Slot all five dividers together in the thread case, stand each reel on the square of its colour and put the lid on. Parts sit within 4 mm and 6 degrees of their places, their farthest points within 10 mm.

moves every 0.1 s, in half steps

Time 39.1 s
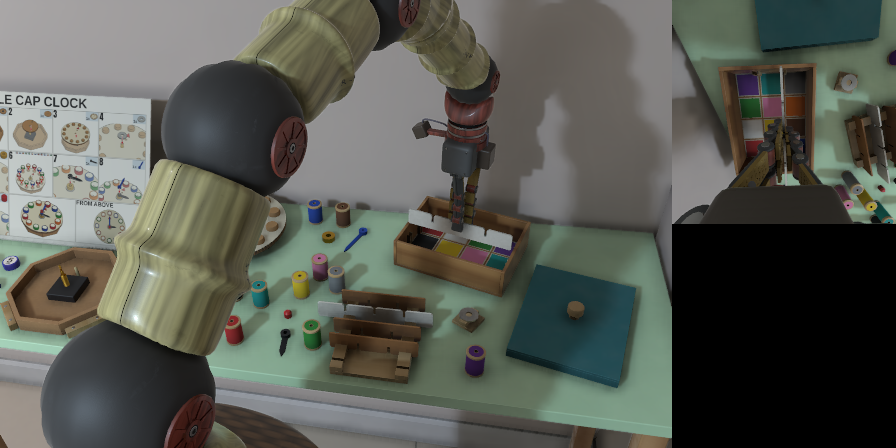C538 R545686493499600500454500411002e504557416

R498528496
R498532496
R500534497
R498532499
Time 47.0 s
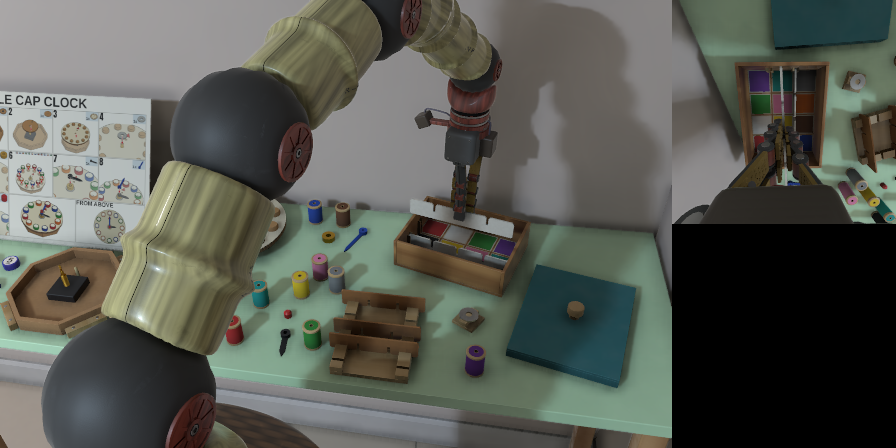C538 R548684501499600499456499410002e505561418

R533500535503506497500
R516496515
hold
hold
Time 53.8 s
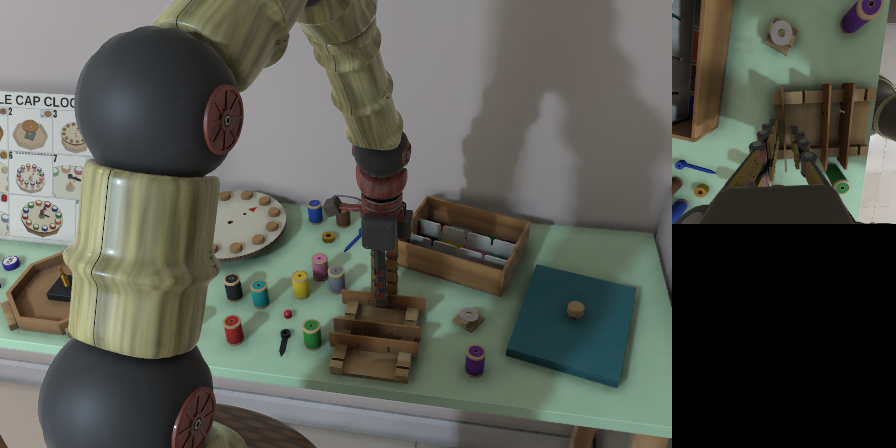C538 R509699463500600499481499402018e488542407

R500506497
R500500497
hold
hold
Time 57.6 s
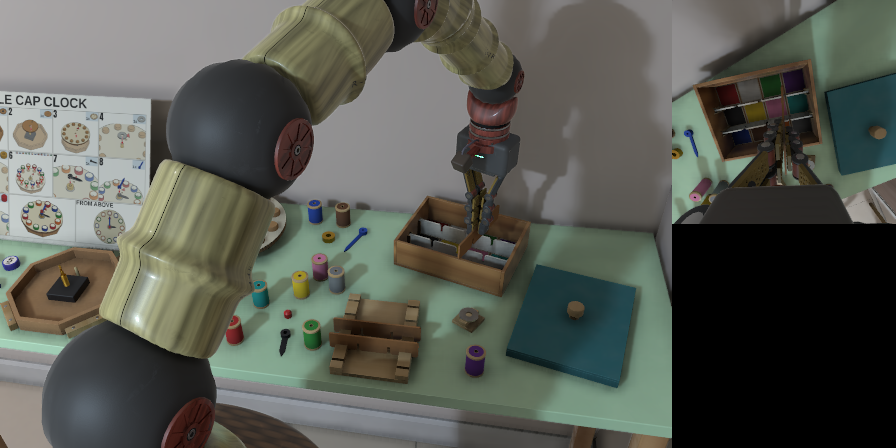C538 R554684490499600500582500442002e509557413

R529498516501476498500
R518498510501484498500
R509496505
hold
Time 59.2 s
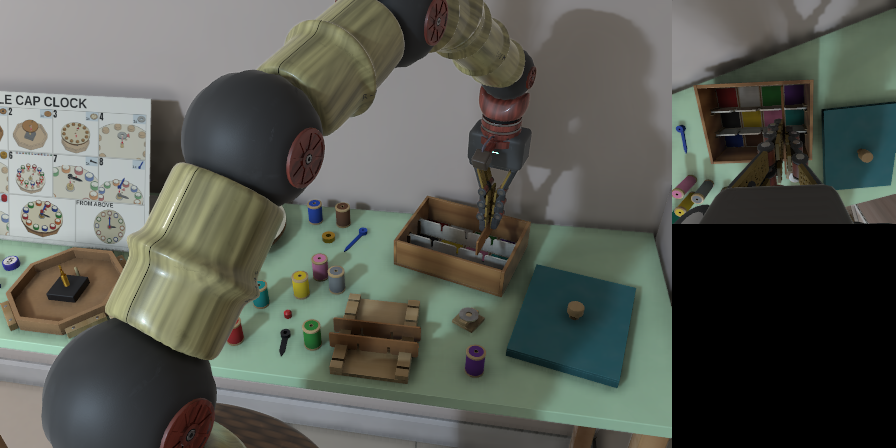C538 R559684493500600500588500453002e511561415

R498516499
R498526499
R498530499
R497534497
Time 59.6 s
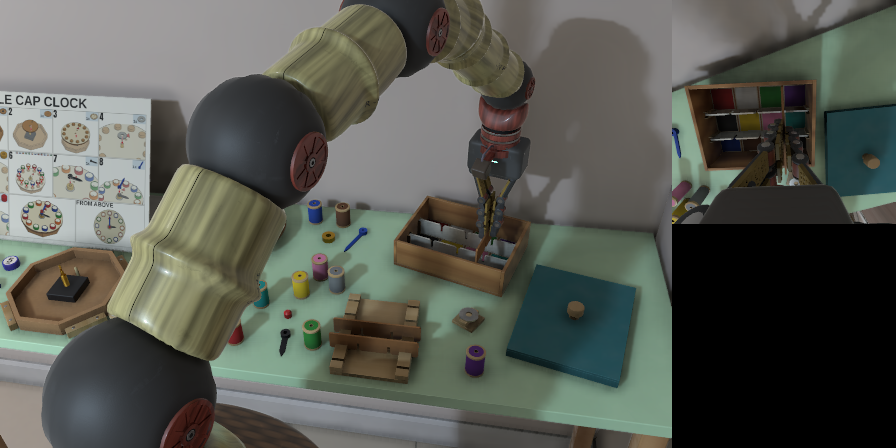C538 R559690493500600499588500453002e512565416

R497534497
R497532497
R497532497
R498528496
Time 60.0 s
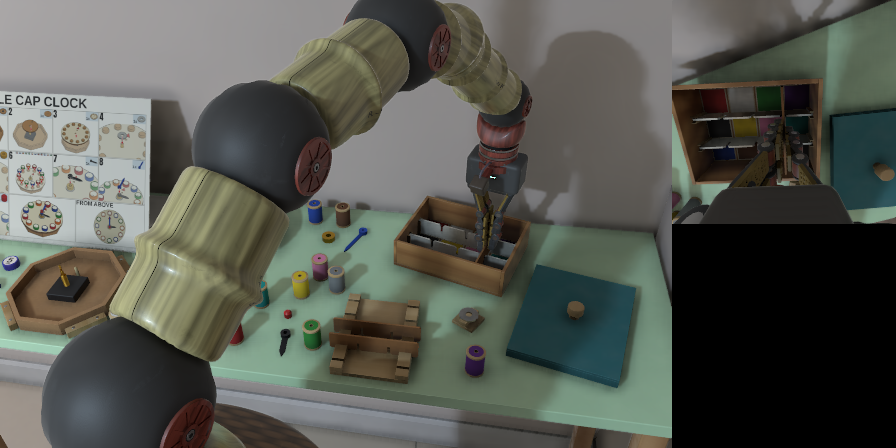C538 R559697493500600500588500453002e512569417

R500522497
R500512497
hold
hold
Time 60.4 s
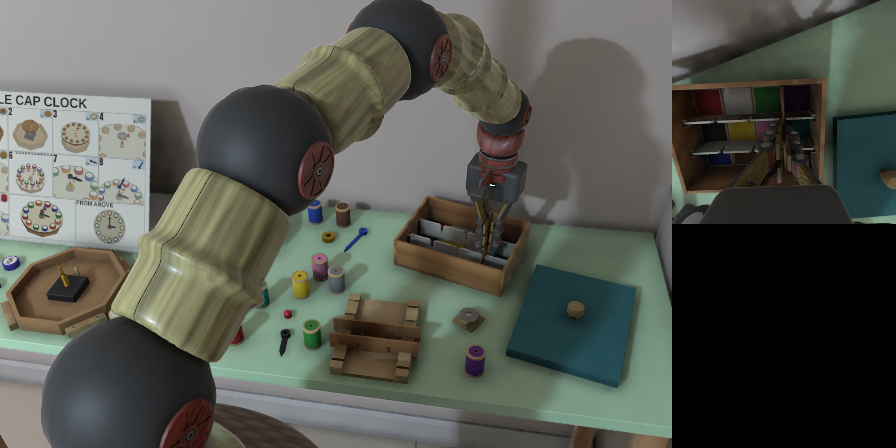C538 R559700493500600500588500453002e513572418

hold
R497498497500500500512
R497496497
hold
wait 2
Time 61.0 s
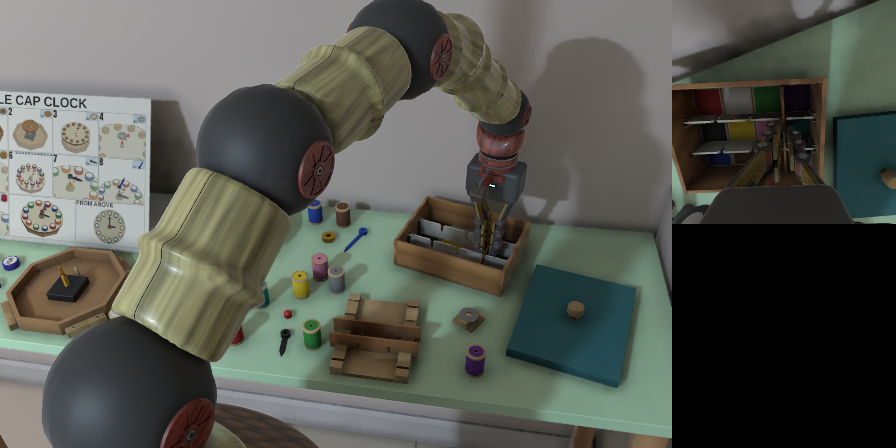C538 R559700493500600500588500453011e513571418

hold
hold
hold
R500478497
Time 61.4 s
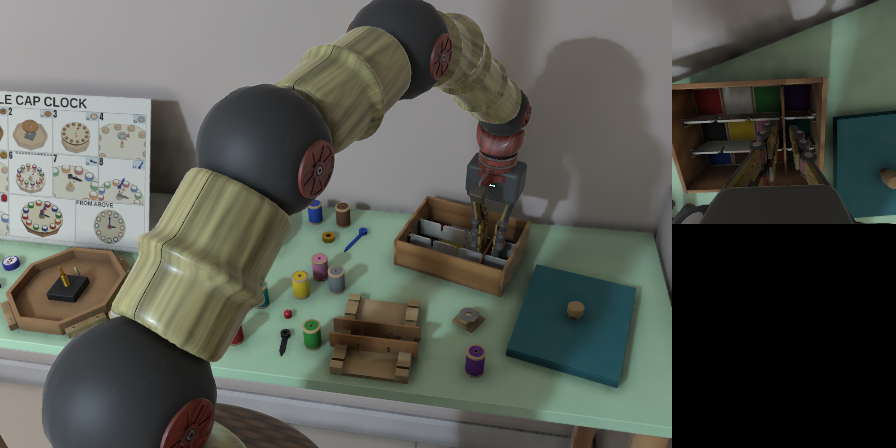C538 R559700493500600500588500453018e513571418

R500460497
R498444499
R494442495500502500500
R485440487500510500500
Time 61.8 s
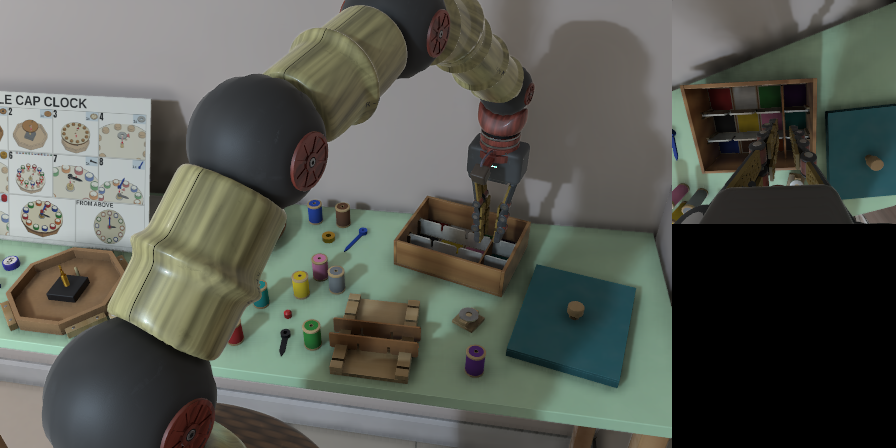C538 R559689492500600500588500452018e512564416

R469450472500520500500
R455468460500530500500
R446488453500536500500
R442500450499538502500
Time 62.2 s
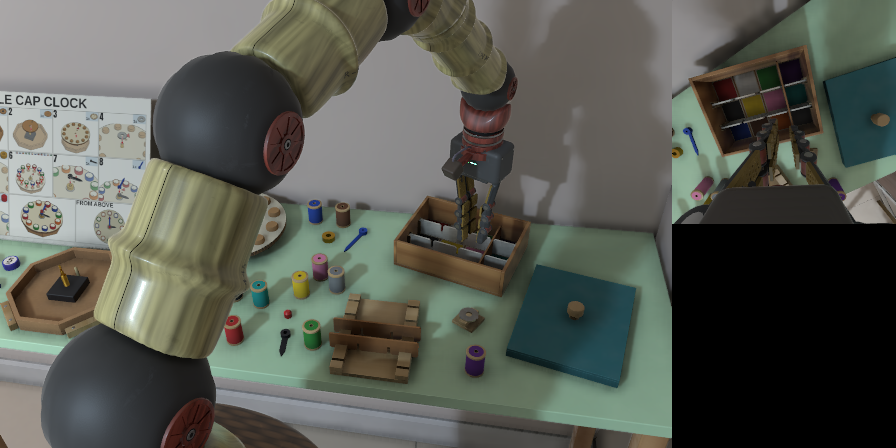C538 R550684485500600501577500436018e506552411

R442504450499538502500
R444504452499538502500
R442504450500538500500
R442502450500538500500
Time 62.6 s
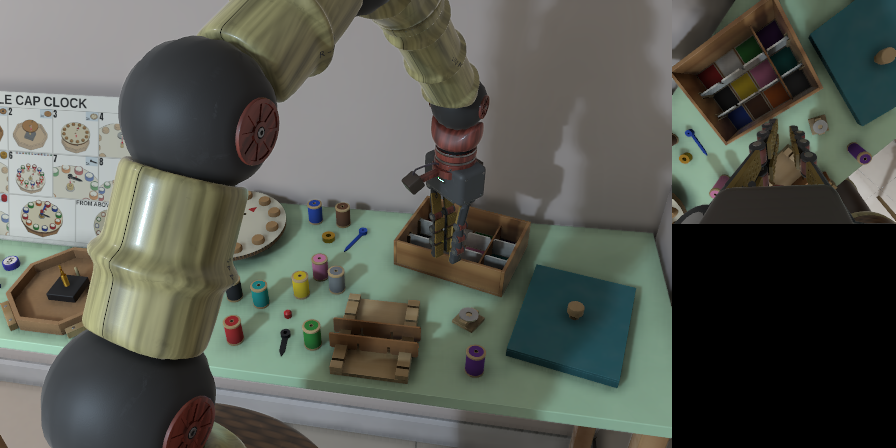C538 R537685473500600501552501415018e501544406

R442502450499538502500
R444502452499538502500
R445502450499538502500
R445502450499538502500
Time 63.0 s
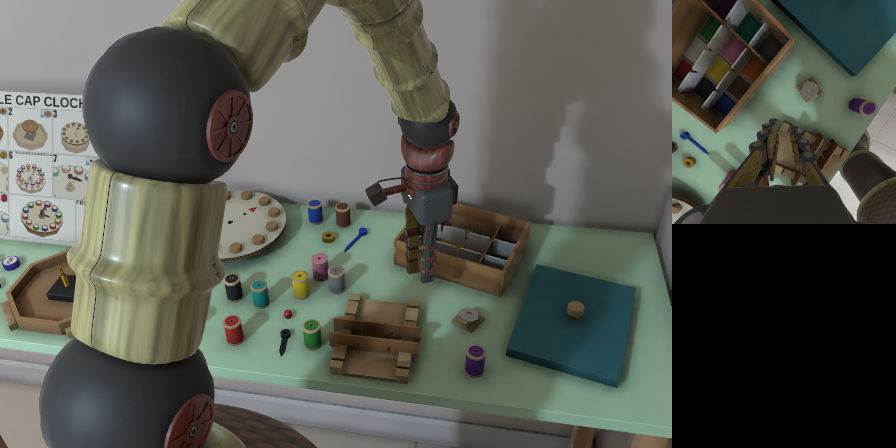C538 R525687463500600501526501403018e495537402

R444502449499538502500
R444502452500538500500
R444504452500538500500
R448504453499536502500
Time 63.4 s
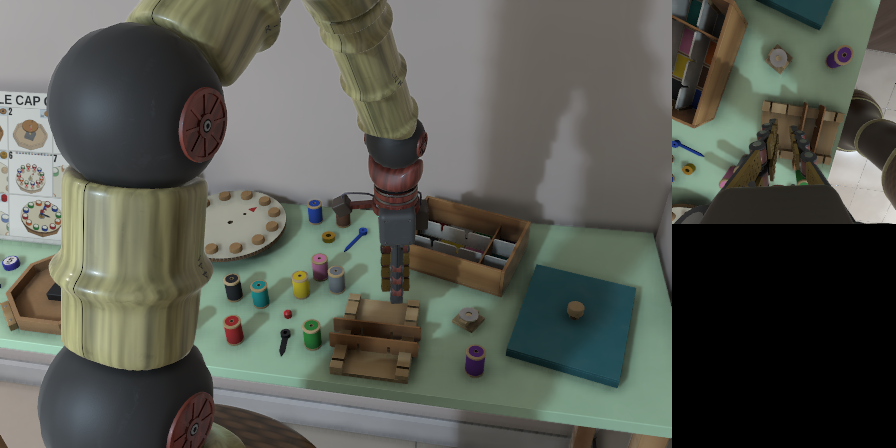C538 R515688454500600501501501400018e489532398

R453502456499532502500
R464500468500524500500
R475500477499516502500
R489498488499508502500
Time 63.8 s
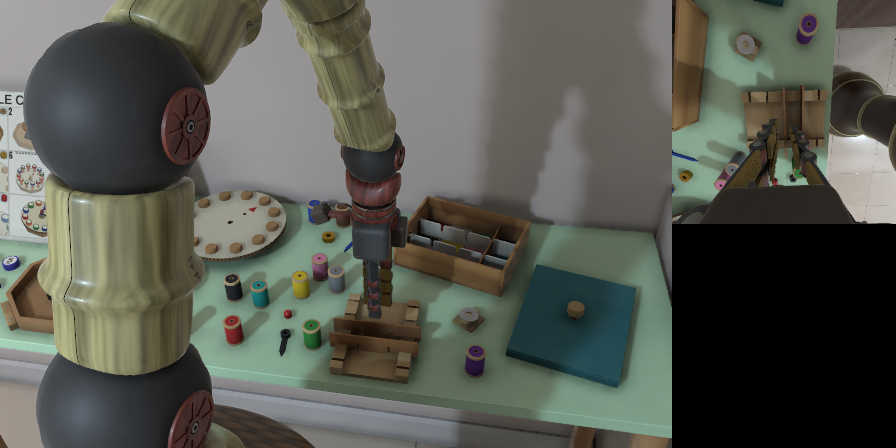C538 R506689446500600500481500402018e485530395

hold
hold
R500496497500500500500
hold
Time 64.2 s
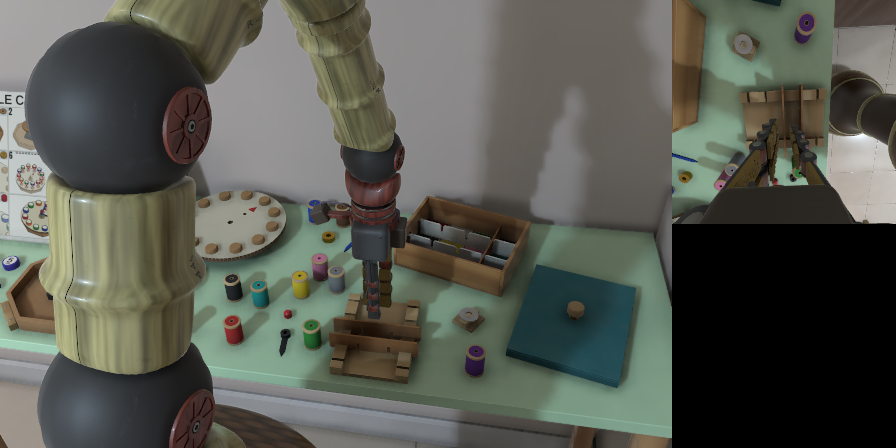C538 R506689446500600500481500402018e485530395

R500506497
R500522497
R500536497
R500542500
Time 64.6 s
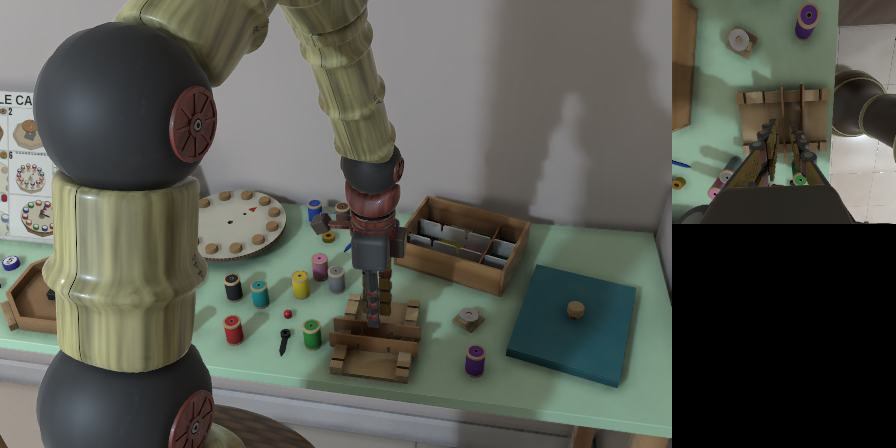C538 R506694446500600500481500402018e486533398

R501536498500500500482
R500520497
R500506497
R500500497
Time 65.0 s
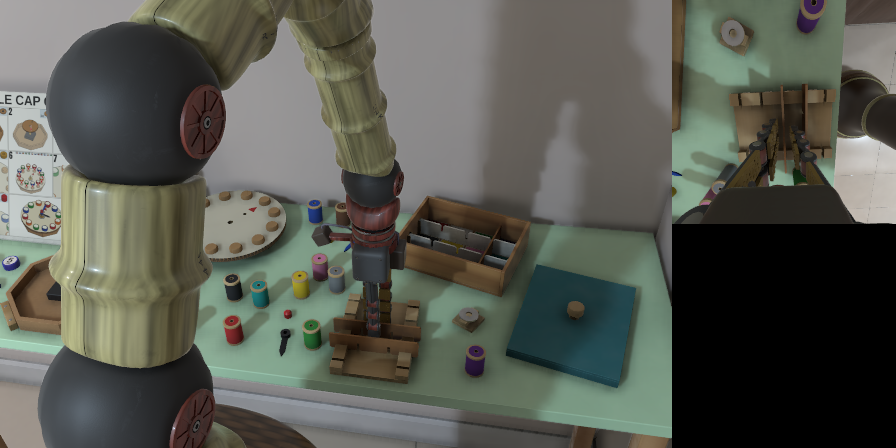C538 R506699446500600500481500402018e487537401

hold
hold
hold
hold
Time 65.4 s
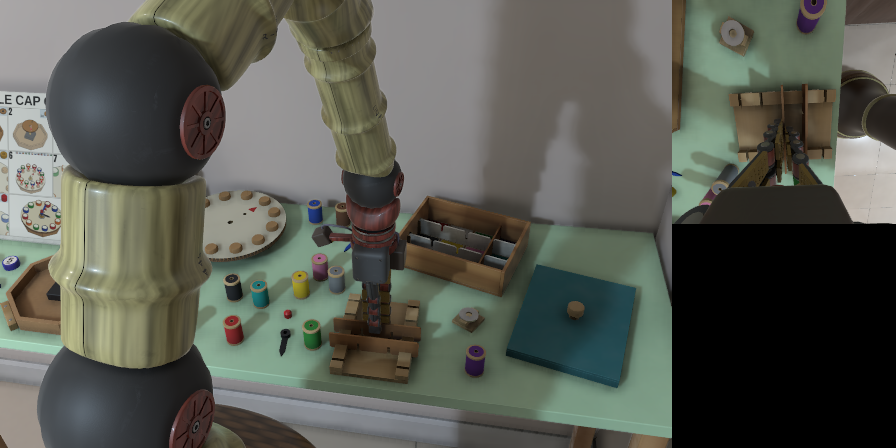C538 R506699446500600500481500402003e487537401

hold
hold
hold
R503496497
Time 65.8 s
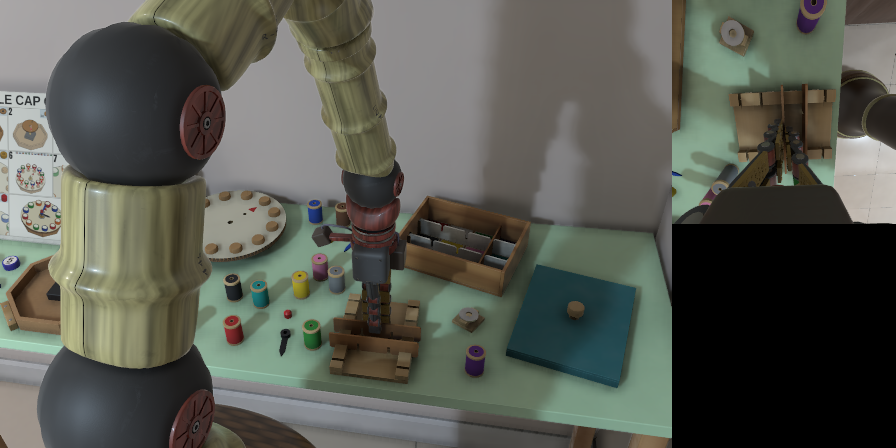C538 R506699446500600500481500402002e487537401

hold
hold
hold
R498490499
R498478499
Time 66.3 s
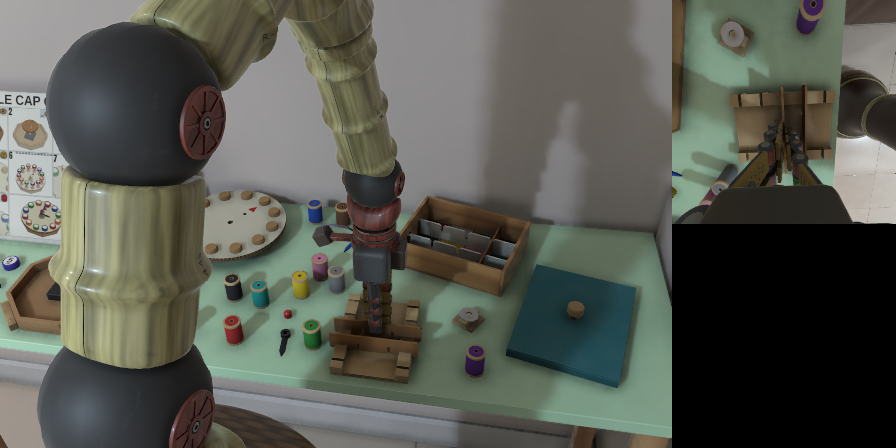C538 R506699446500600500481500402002e487537400

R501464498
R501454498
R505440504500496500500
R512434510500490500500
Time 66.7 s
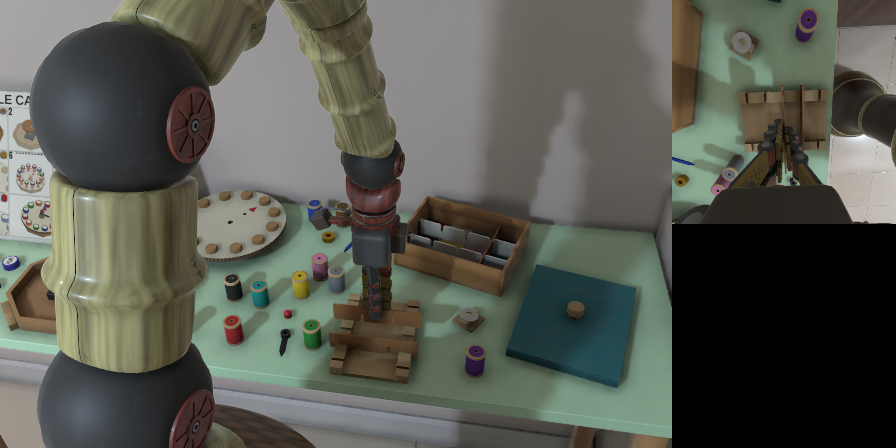C538 R506689446500600500482500402002e485530396

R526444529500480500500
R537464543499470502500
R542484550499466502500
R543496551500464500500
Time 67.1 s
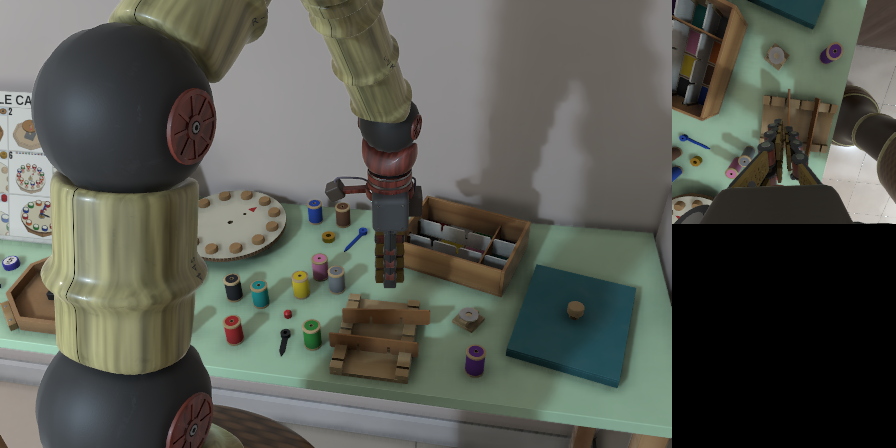C538 R513681455499600500502500400000e487529396

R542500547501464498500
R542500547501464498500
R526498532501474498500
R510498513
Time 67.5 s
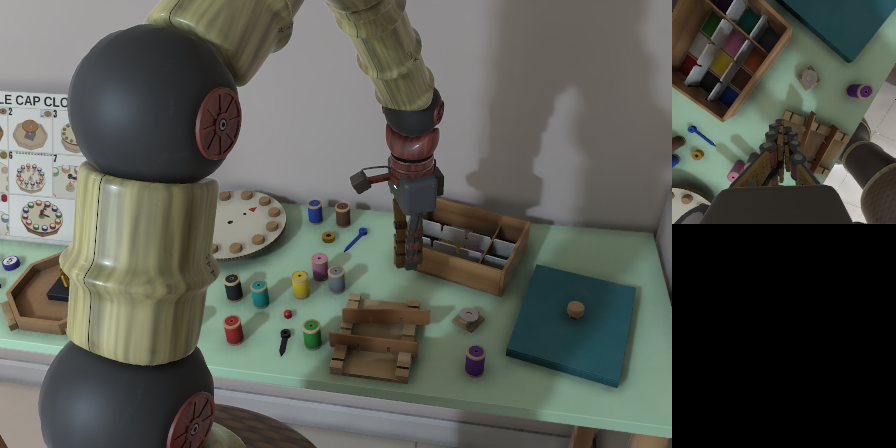C538 R521682465500600500526500403000e491534401

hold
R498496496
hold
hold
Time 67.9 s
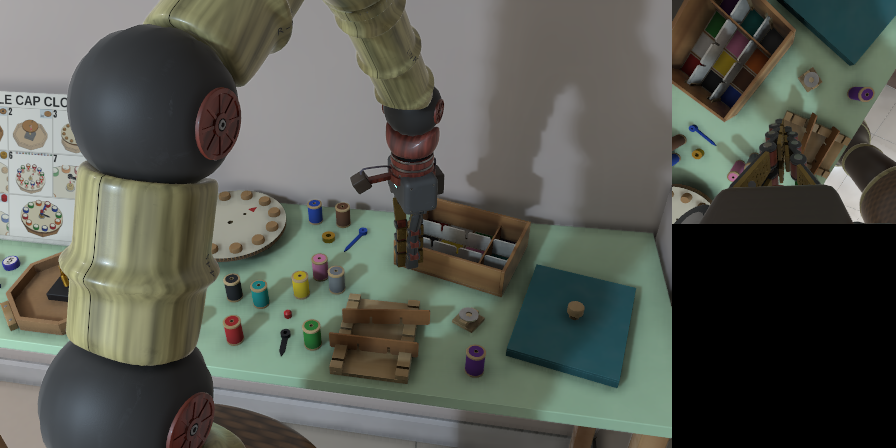C538 R521682465500600500527500404000e491534401

R492500488500506500518
R483502476500514500500
R472506464500524500500
R466508457500530500500
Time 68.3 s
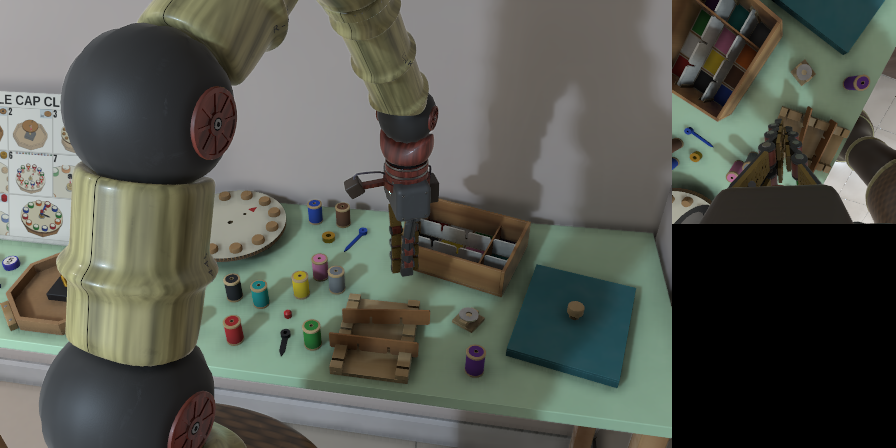C538 R518683461500600500517500401003e490533399

R463510454500530500500
R467508458500528500500
R475506467500522500500
R483504476500514500500
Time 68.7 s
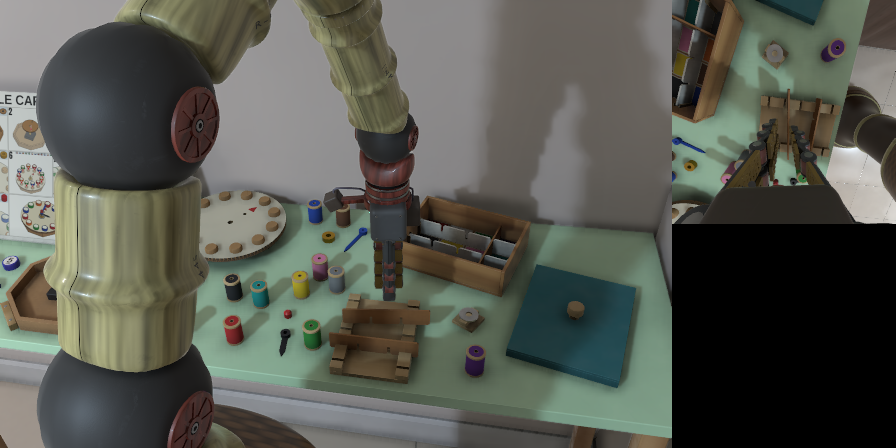C538 R511686452501600500497500400018e487530396

R492500488499508502500
hold
hold
hold
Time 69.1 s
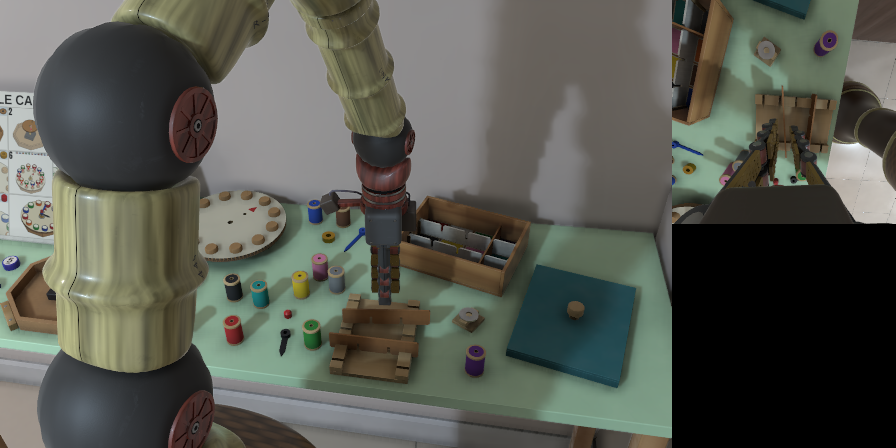C538 R510686451500600500493500400018e486530396

R501514496
R503532497503498500500
R503544497
R501542498500500500482
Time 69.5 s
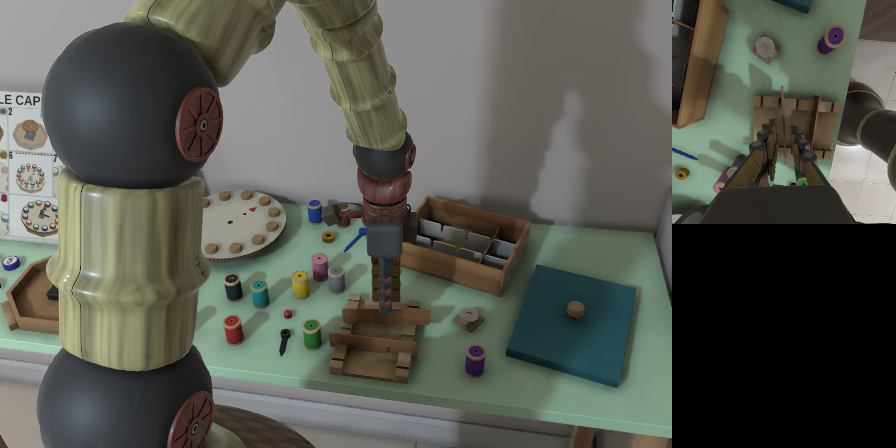C538 R510692451500600500494500400018e488534399

R500530497
R500514497
R500502497
hold
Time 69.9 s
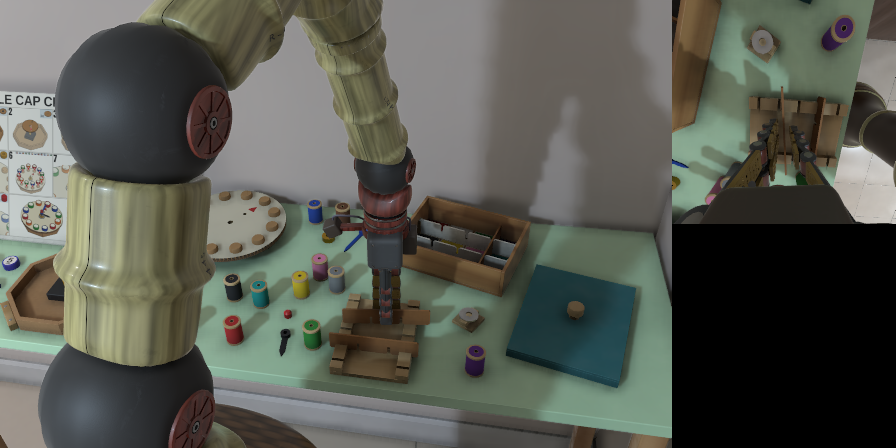C538 R510697451500600500494500400015e489537401

hold
hold
hold
hold
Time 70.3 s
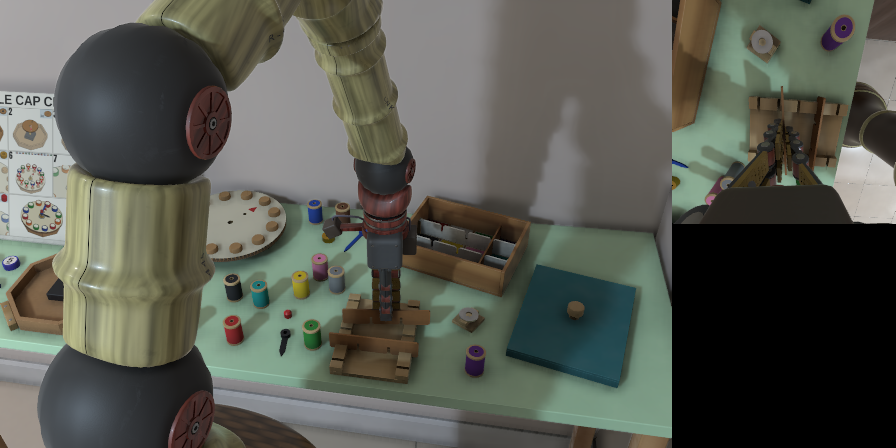C538 R510697451500600500494500400002e489537401

R501488498
R501478498
R500464497
R501454498
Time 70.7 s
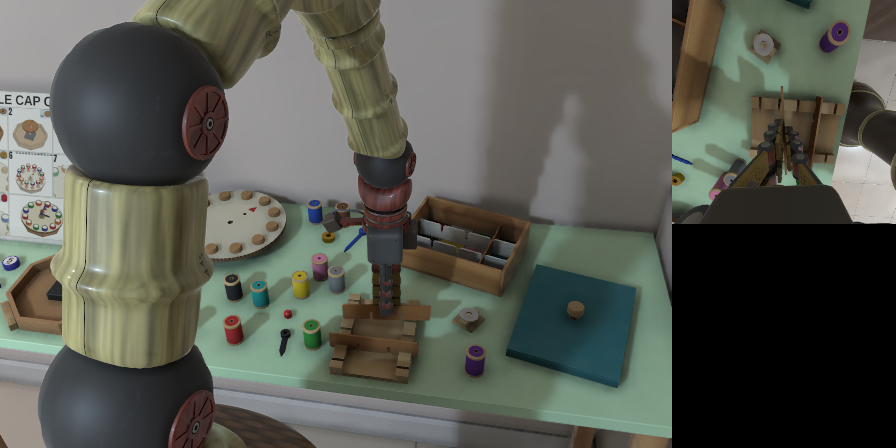C538 R510693451500600500494500400002e488535399

R506442508500494500500
R514440517500486500500
R527456533500478500500
R537476543500470500500
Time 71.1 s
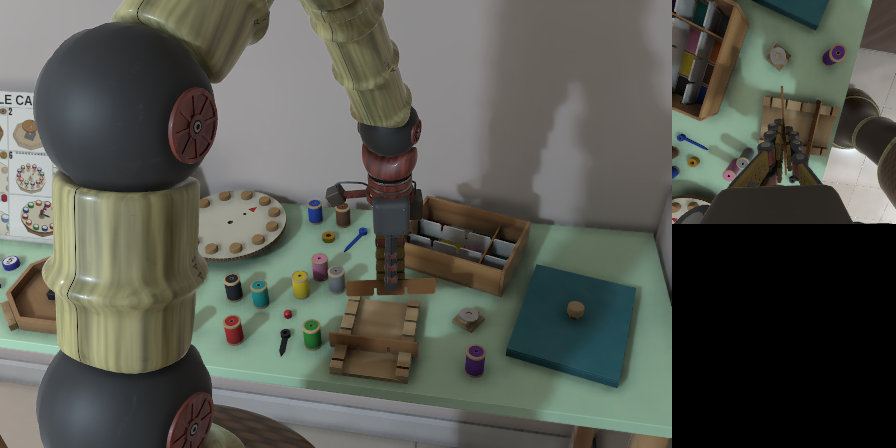C538 R513682455500600501503501400002e487530396

R540492549499464502500
R542498550500464500500
R540500549501464498500
R540500549503464500500
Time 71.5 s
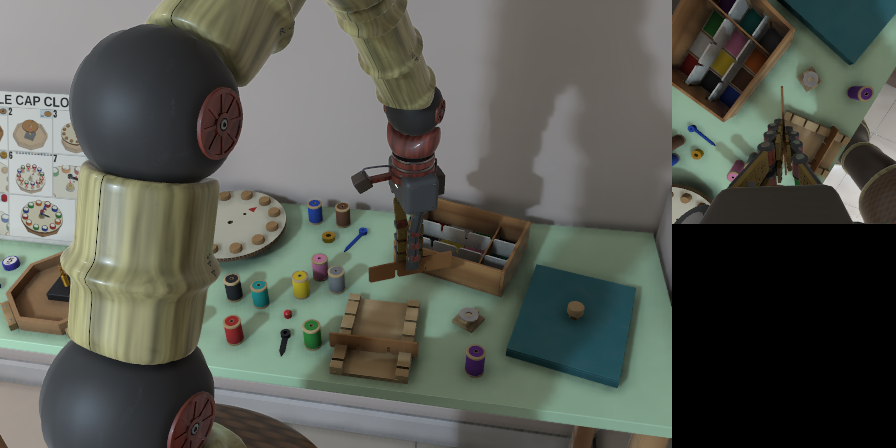C538 R522682466500600500530500404002e492535402

R540500549503464500500
R540500549501464498500
R542500550501464498500
R540500549500466500500
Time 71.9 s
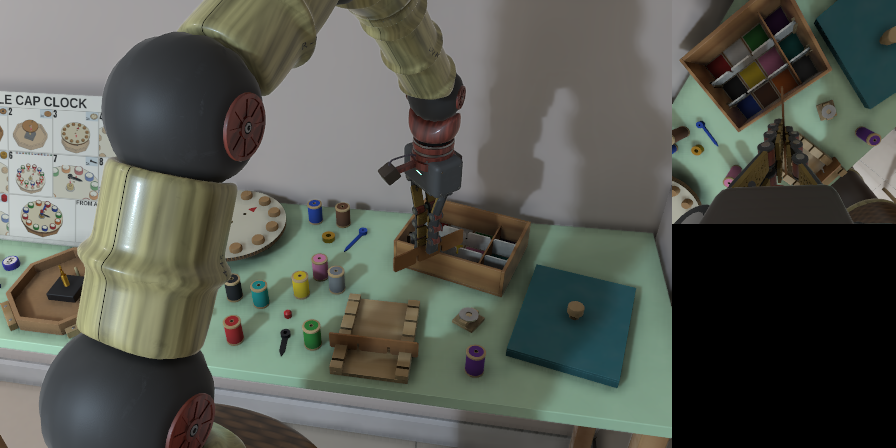C538 R531683477500600500554500416002e496542407

R540500549500466500500
R539500550503464500500
R539500550503464500500
R540498549501466498500
